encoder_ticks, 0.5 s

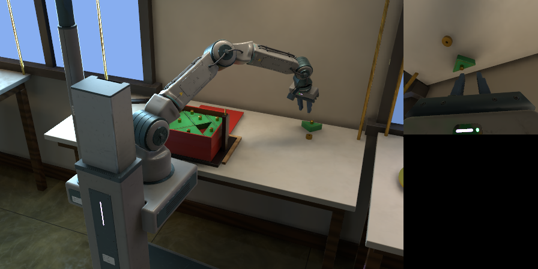R joints 14 59 -38 61 51 54 -45, 707 -365 101, 37 -7 -93, 20 98 0, 28. Torso joints 418. Base. Camera -982 -720 939, 77 39 -50, 45 -89 0
2210,2721,1615,2737,2625,2661,1534,28,418,0,0,2048

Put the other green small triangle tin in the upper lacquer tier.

2243,2790,1605,2640,2631,2657,1614,28,418,0,0,2048
